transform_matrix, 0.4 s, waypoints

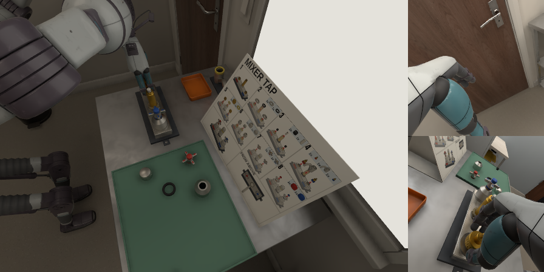R 730 -7 78, 1 1 -100, -14 -99 -1, 40, tips 21 28 153, 34 88 155, 9 89 155. L 707 475 204, 0 0 -100, -100 0 0, 119, tips 22 14 152, 30 -130 154, 6 -130 154. Base. Camera 691 -611 618, 23 47 -85, 91 -41 2
right matrix: 0.990 -0.142 0.013 0.730 -0.142 -0.990 0.011 -0.007 0.011 -0.013 -1.000 0.078; gripper: 0.040; thumb: 0.021 0.028 0.153; index: 0.034 0.088 0.155; middle: 0.009 0.089 0.155
left matrix: 0.001 -1.000 -0.002 0.707 -1.000 -0.001 0.001 0.475 -0.001 0.002 -1.000 0.204; gripper: 0.119; thumb: 0.022 0.014 0.152; index: 0.030 -0.130 0.154; middle: 0.006 -0.130 0.154
base: 0.000 0.000 0.000

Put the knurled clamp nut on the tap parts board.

right matrix: 0.921 -0.389 0.005 0.728 -0.389 -0.921 0.006 -0.006 0.002 -0.007 -1.000 0.079
left matrix: 0.001 -1.000 -0.001 0.706 -1.000 -0.001 -0.001 0.475 0.001 0.001 -1.000 0.205
